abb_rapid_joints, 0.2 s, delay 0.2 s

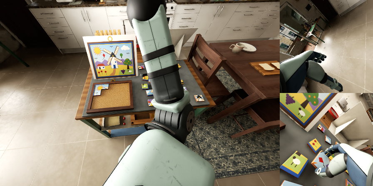R joints 144 11 -53 135 -13 22 15, 309 -498 66, 0 2 -100, 51 -86 -1, 45, tips 13 10 105, 20 67 105, 5 68 105, -8 34 50. L joints 170 63 37 111 75 -8 -42, 454 379 261, 0 1 -100, -99 -15 0, 81, tips 13 10 103, 18 -89 104, 3 -89 105, -11 -90 102. Torso joints 633. Base. Head -53 55. Camera 96 -58 576, 34 -46 -82, -80 -60 0
T_ROB_R: MoveAbsJ [144.4,11.4,-52.7,135.0,-13.5,22.3,15.0], vmax, fine, tool0;
T_ROB_R: g_MoveTo 45.3;
T_ROB_R: Set_thumb [12.6,9.7,104.7];
T_ROB_R: Set_index [20.2,67.5,105.3];
T_ROB_R: Set_middle [5.0,67.7,105.3];
T_ROB_R: Set_ring [-8.2,33.8,50.0];
T_ROB_L: MoveAbsJ [170.0,62.8,36.9,111.1,74.9,-8.2,-42.3], vmax, fine, tool0;
T_ROB_L: g_MoveTo 80.6;
T_ROB_L: Set_thumb [12.6,10.3,103.3];
T_ROB_L: Set_index [17.7,-89.0,104.3];
T_ROB_L: Set_middle [3.4,-89.5,105.3];
T_ROB_L: Set_ring [-10.5,-90.1,102.1];
Set_torso [633.3];
Set_base [0.0,0.0,0.0];
Set_head [-53.3,55.0];

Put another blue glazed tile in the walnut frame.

T_ROB_R: MoveAbsJ [137.8,-10.8,-28.3,125.2,9.0,-6.8,71.1], vmax, fine, tool0;
T_ROB_R: g_MoveTo 30.5;
T_ROB_R: Set_thumb [13.4,22.7,103.5];
T_ROB_R: Set_index [19.4,60.8,104.9];
T_ROB_R: Set_middle [4.7,61.4,104.2];
T_ROB_R: Set_ring [-8.2,34.3,48.4];
T_ROB_L: MoveAbsJ [170.3,62.9,37.0,111.3,75.1,-8.2,-42.2], vmax, fine, tool0;
Set_head [-53.1,55.0];
